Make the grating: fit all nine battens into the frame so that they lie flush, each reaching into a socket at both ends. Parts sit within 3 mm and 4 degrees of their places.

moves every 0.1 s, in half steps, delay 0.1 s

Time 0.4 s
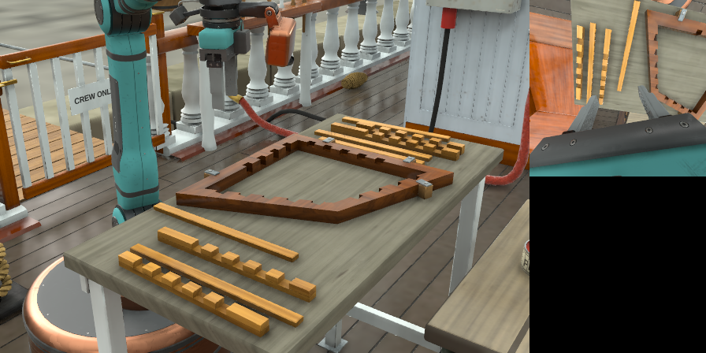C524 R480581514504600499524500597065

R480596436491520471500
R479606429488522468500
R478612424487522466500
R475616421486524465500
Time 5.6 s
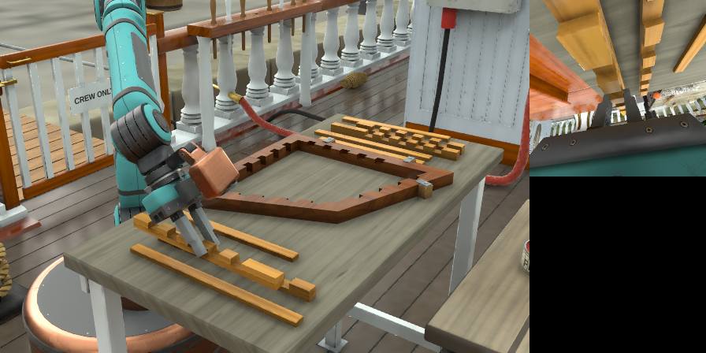C524 R477634487550577460562500579022

R572496638
R572496638
R571496636
R571498639
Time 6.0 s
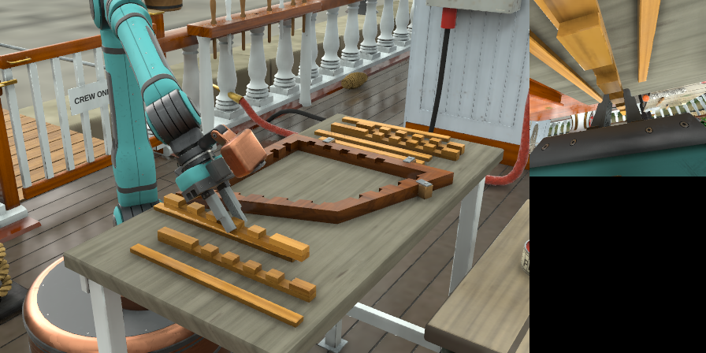C524 R488634507550577460561500579022

R572498638
R572498638
R572496638
R571496636
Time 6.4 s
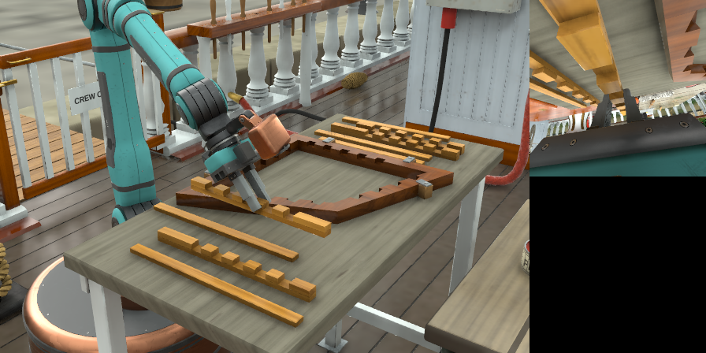C524 R499634528550577460561501579022

R572496638502496499500
R572496638
R572498638
R572498638
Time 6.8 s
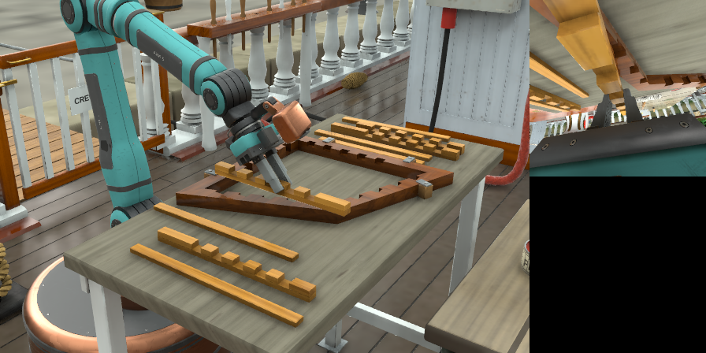C524 R512634550551577461561500580022

R571498636
R573498635
R570498632
R564506619500498500500
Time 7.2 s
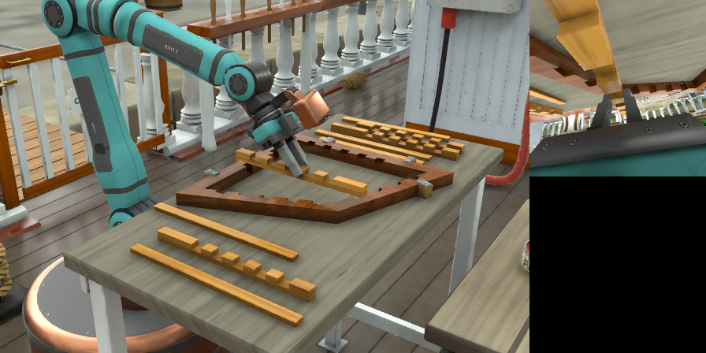C524 R522634568551577461560500580022

R554516601
R537530571
R522538542
R510530521
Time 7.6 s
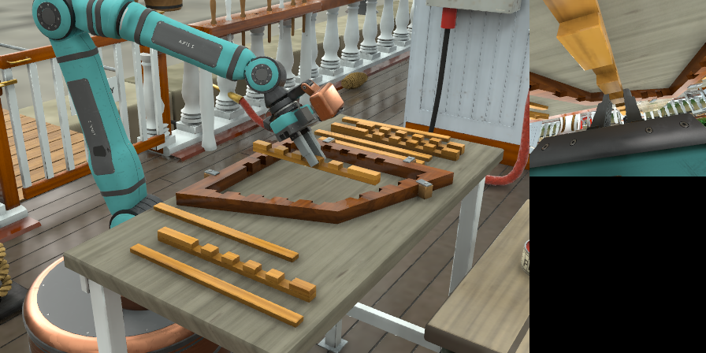C524 R530638583551577461560501580022

R502518509
R500506503
hold
hold
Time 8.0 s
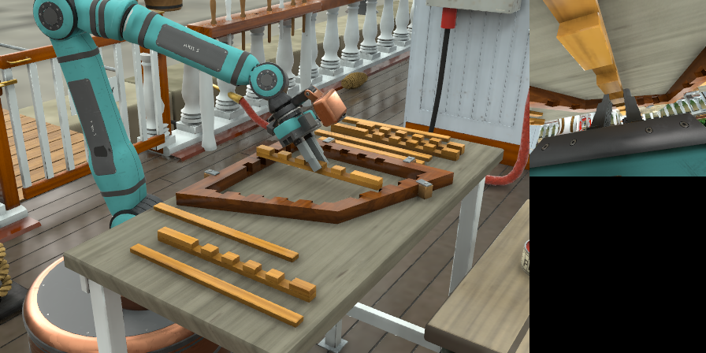C524 R531640584551577461560500580022

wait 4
R497498497
hold
hold
hold
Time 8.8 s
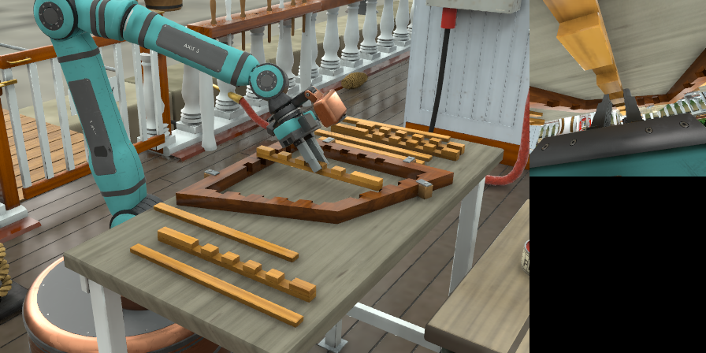C524 R531641584551577461560500580022

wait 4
R498498501
R498498504500498497500
R498502504
R500504503
R500506503
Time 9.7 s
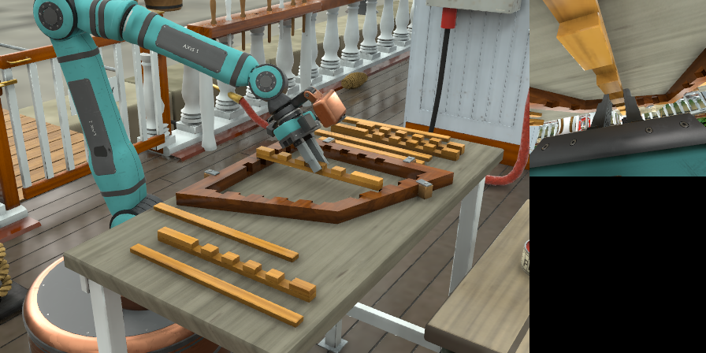C524 R531641584552576462559500581022

R500506503
R497506503
R494506500
R494510500
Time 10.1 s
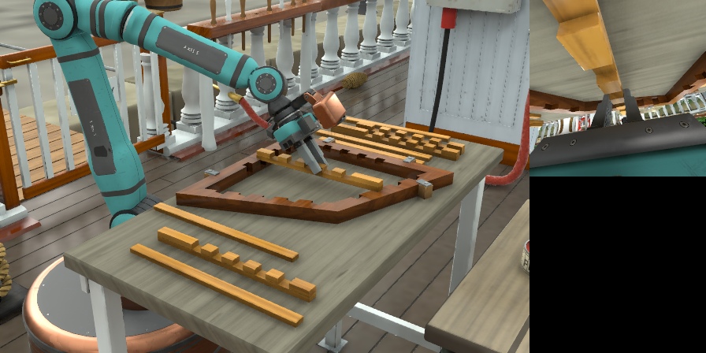C524 R531642584553576462559500581022

R499510498501500502500
R499512498
R500512500
R498512501
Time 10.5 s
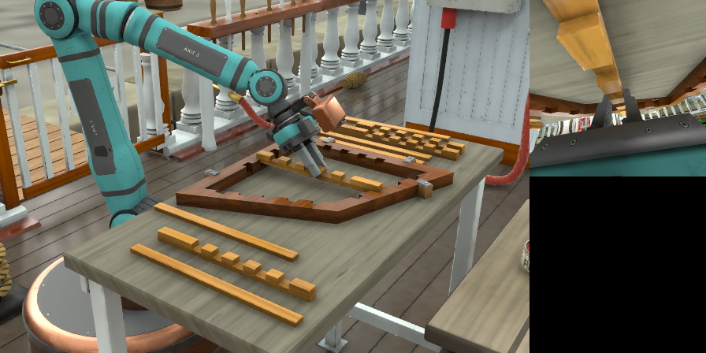C524 R531645584552577462559500581022

R498512501
R498512501
R498512501
R498510501
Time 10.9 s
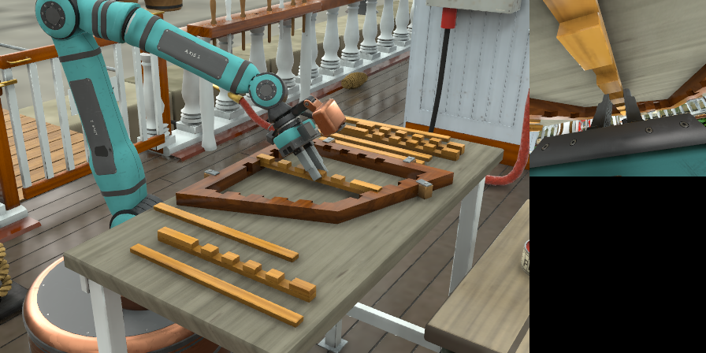C524 R531647584552577462559500581022

hold
hold
hold
R498500501500500500512
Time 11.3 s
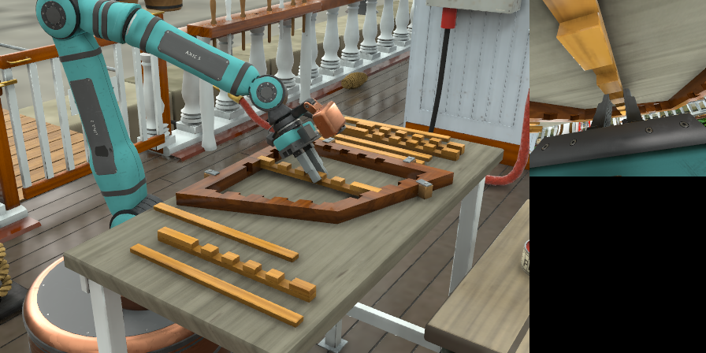C524 R531647584552577462559500581022

hold
hold
hold
R497492500
R497470500
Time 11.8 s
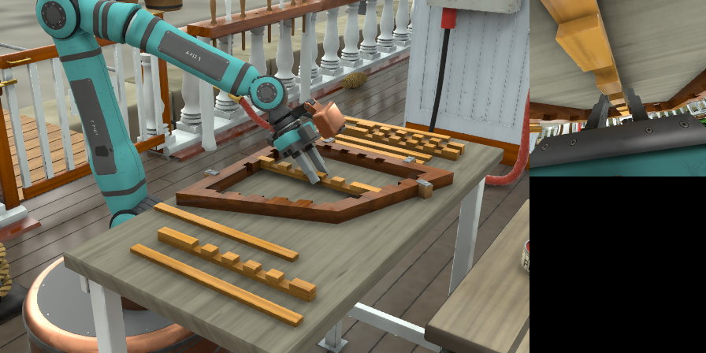C524 R531648584552577462559500581034

R501444504
R518428521
R539426546501500502503
R563446575503500503500
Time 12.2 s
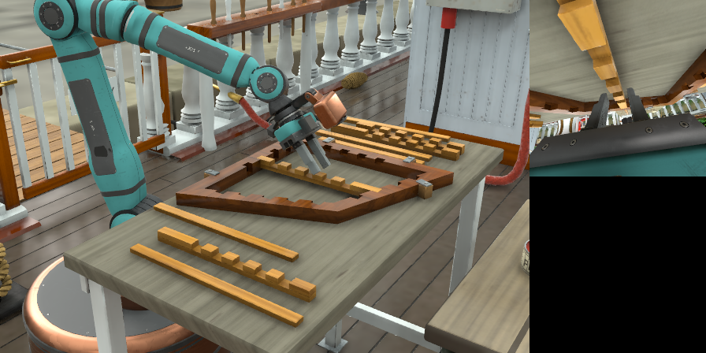C524 R534638588552577462559500581037

R583468595504500505500
R595486608505500506500
R597494614505500506500
R598498616505500506500
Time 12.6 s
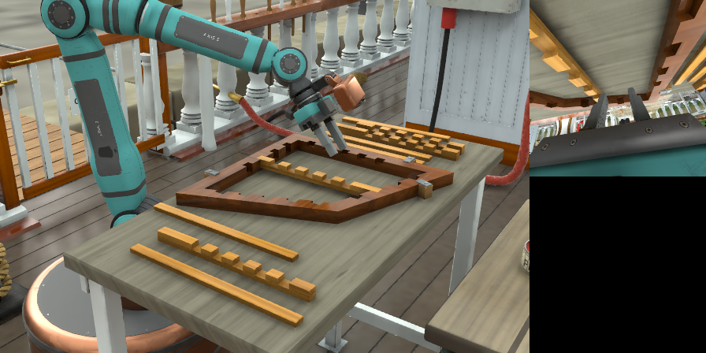C524 R548635603549579464560500580037

R600500617505500506500
R600500617505500506500
R600500617505500506500
R600500617505500506500
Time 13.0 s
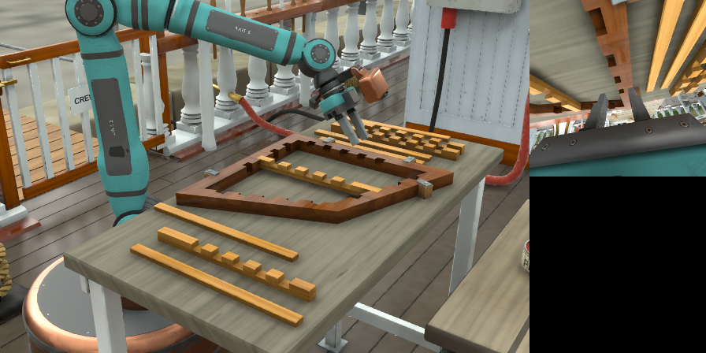C524 R563636620546582465560500580037

R600498617505500506500
R598500616505500506500
R596500613505500506500
R587504602505500506500
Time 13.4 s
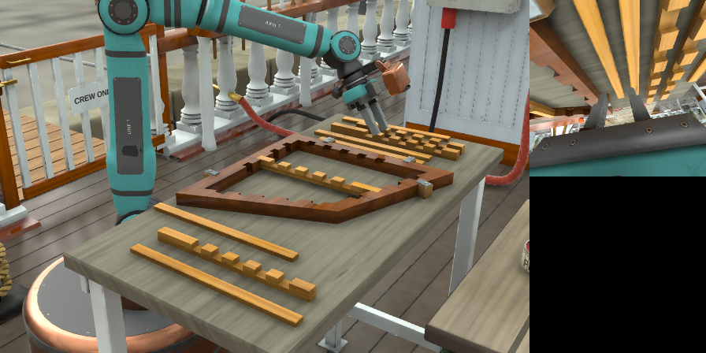C524 R576636636543584467560501580037

R575510588
R553522562504500502500
R531530537
R513526515503500500500
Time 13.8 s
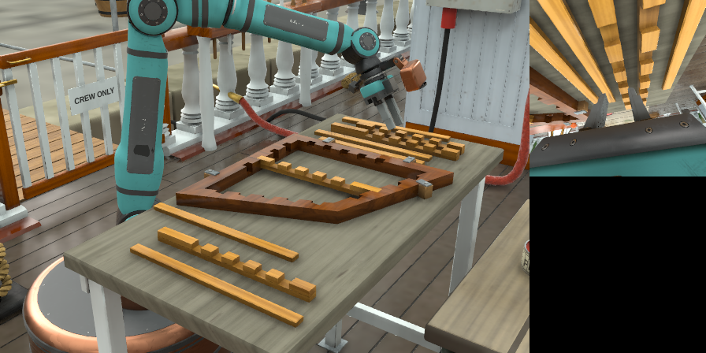C524 R587639647541585468560500580037

hold
R498506501
hold
hold
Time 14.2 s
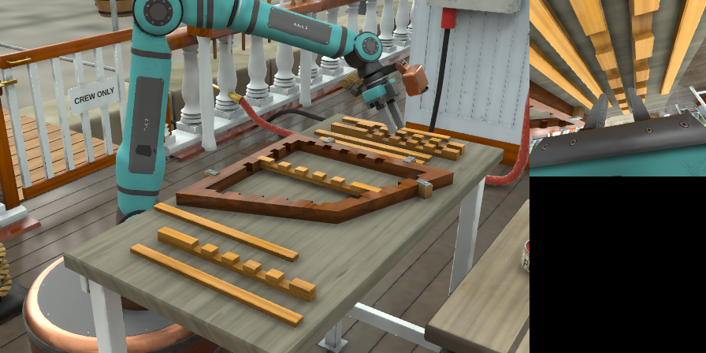C524 R587641648541586469560500580037

hold
R499510498
R499522496
R499536496
R497540497
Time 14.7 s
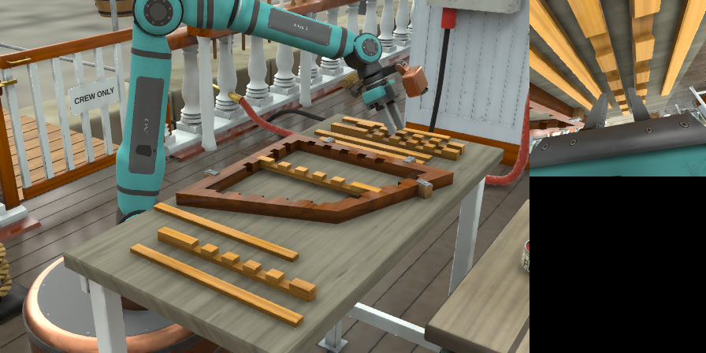C524 R587643648541586469560500580037

R499536498
R497528500
R499518498
hold
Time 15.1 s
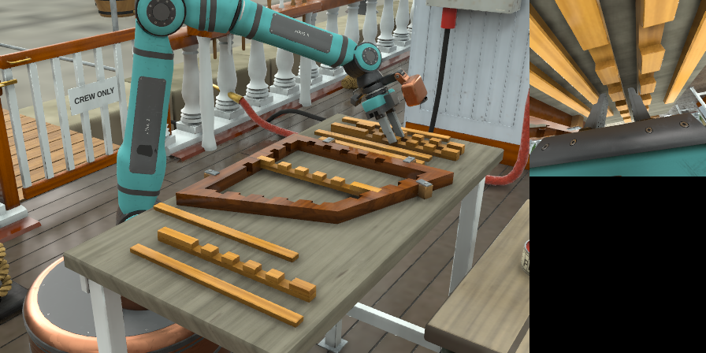C524 R587649648541586469560500580037

hold
R497498500500500500474
hold
hold
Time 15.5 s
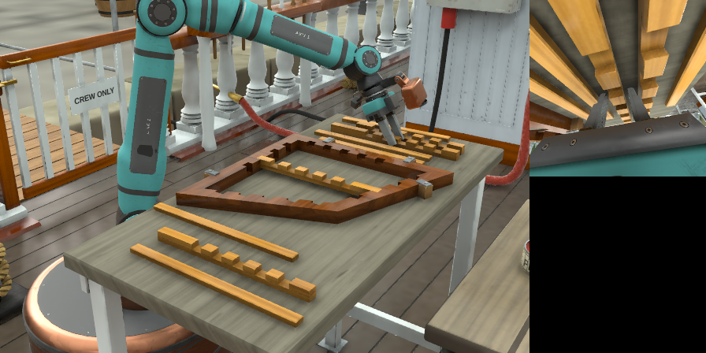C524 R587650648541586469560500580022

hold
R499492498
R499468498
R497438497500498500500
R495414494500490500500
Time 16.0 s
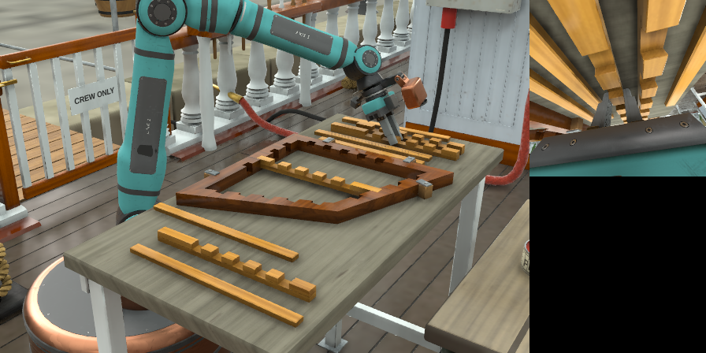C524 R587648648541586469560500580022

R489408491500478500500
R486428486500464500500
R482454481500454500500
R480480480500448500500
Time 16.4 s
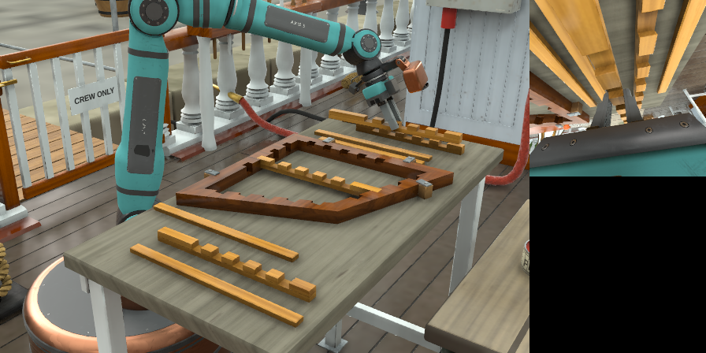C524 R586635646545586475548500588022

R479492478502446499500
R478496477502444499500
R476496478502444499500
R476496478500444500500
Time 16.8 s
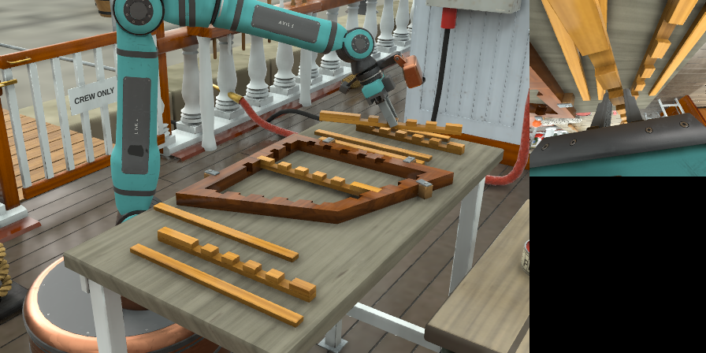C524 R583635643550586487524500597022

R476496478500444500500
R475496479499444498500
R475496479500444500500
R475496479500444500500
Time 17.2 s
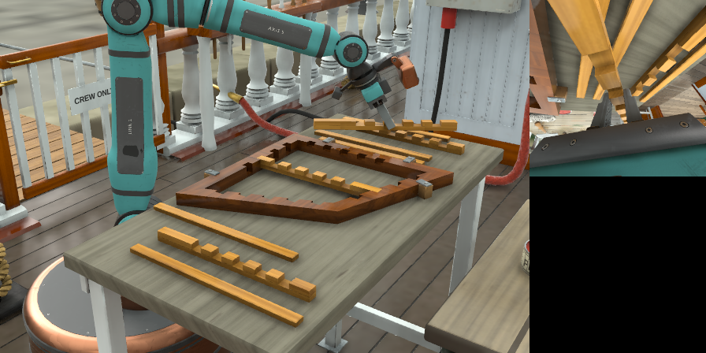C524 R580635640551586502495500600022

R475496479500444500500
R473496478500444500500
R472496479502444499500
R472496479502444499500
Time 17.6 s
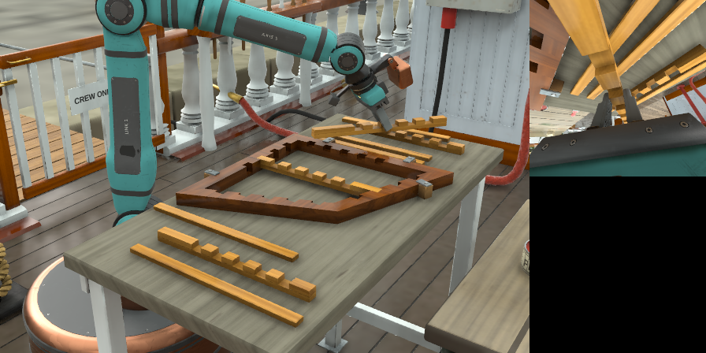C524 R576635637548586519463500593022

R472498479500444500500
R473498478500444500500
R472498479500444500500
R471496478500444500500
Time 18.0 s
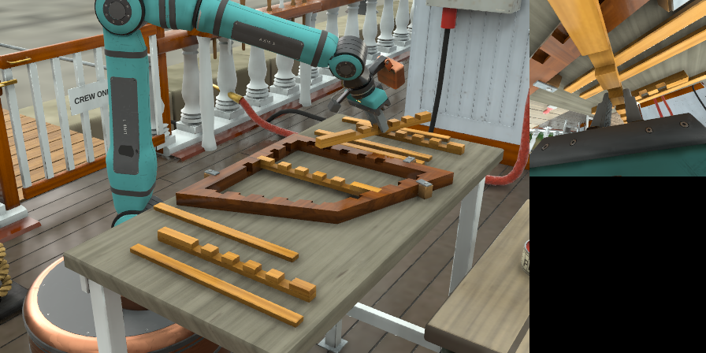C524 R572635634542586530441500581022

R471496478500444500500
R469496476500444500500
R469498476500444500500
R469498476500444500500
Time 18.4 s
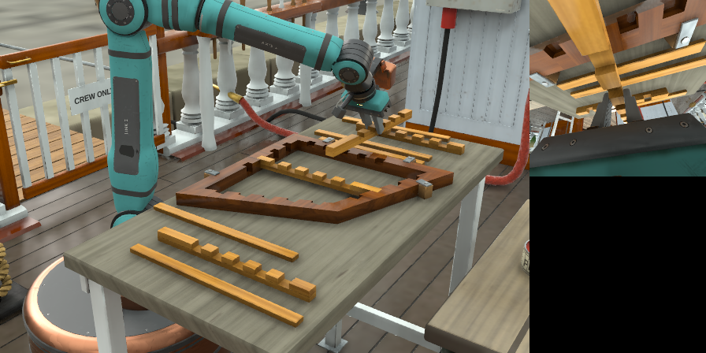C524 R568635631531586541420500560022

R469498476500444500500
R469496476500444500500
R469496476501444502500
R470496473500444503500
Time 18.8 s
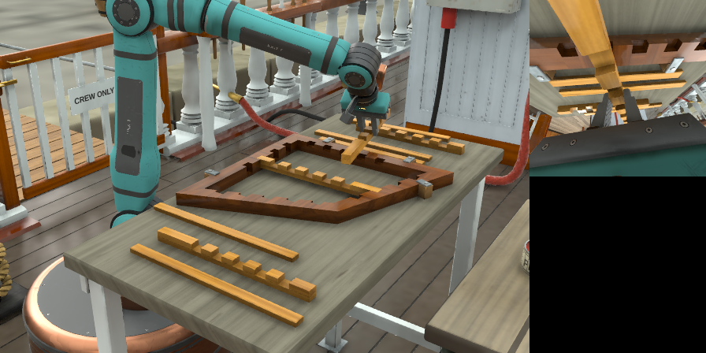C524 R563635627517586549405501531022

R468498475500444503500
R470498473498444501500
R468498472500444500500
R468496472500444500500
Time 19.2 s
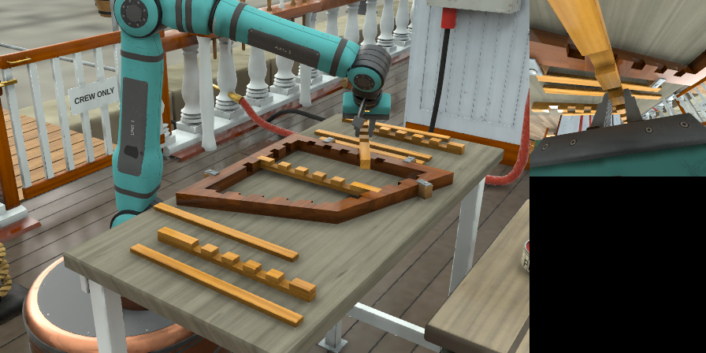C524 R559635623501586551400500502022

R468496472500444500500
R468498472498444501500
R468498472498444501500
R470498471498444501500
